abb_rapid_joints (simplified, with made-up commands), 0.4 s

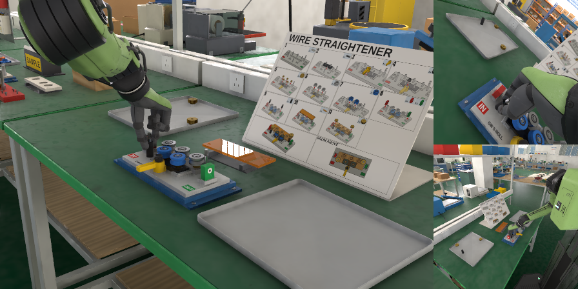R joints -39 33 117 -47 47, 276 -320 56, -3 0 -100, 94 -33 -3, 4, tips 16 33 124, 16 59 126, 7 45 63, -10 43 56. Torso joints 851. Base. Camera -648 -693 423, 91 22 -35, 24 -97 1
MoveAbsJ [-38.6,33.3,116.8,-47.4,47.1], v10, fine, tool0;
g_MoveTo 3.7;
Set_thumb [16.4,33.2,124.2];
Set_index [15.7,58.8,125.6];
Set_middle [6.9,45.1,62.7];
Set_ring [-10.2,43.3,55.5];
Set_torso [851.3];
Set_base [0.0,0.0,0.0];

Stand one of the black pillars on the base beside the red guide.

MoveAbsJ [-38.7,33.5,117.0,-47.5,47.4], v10, fine, tool0;
g_MoveTo 5.5;
Set_thumb [16.6,31.2,124.3];
Set_index [15.7,60.3,125.7];
Set_middle [6.8,45.2,62.7];
Set_ring [-10.2,43.3,55.4];
Set_base [-0.2,0.0,0.0];
